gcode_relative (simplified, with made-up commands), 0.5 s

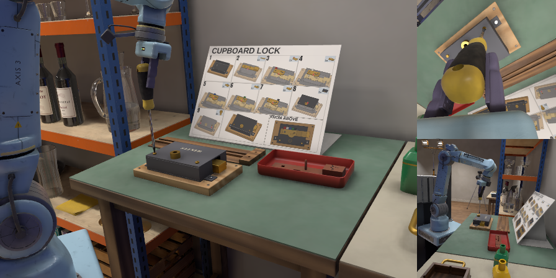R 365 168 233, -26 -3 -97, -9 100 -1, 31. Base. Camera 124 -684 375, 40 86 -32, 90 -44 -7

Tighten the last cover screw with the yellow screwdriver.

G91 G1 X5.0 Y-2.3 Z0.1 A0.2 B0.0 C-19.7 S0.5
